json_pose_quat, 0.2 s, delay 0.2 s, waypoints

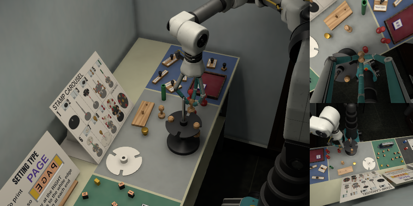R 402 -153 132, 0 0 -100, -85 -52 0, 18, tips 0 -15 198, 14 8 199, -13 7 199. Base. Camera 74 830 1140, 31 -64 -70, -91 -40 -4
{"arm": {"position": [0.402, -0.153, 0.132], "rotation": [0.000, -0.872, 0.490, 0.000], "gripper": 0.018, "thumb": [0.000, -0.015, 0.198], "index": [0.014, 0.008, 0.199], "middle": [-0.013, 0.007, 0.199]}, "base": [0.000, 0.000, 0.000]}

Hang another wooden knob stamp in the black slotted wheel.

{"arm": {"position": [0.399, -0.144, 0.132], "rotation": [0.000, -0.872, 0.489, 0.002], "gripper": 0.003, "thumb": [0.000, -0.006, 0.196], "index": [0.001, 0.000, 0.195], "middle": [0.000, 0.000, 0.195]}}
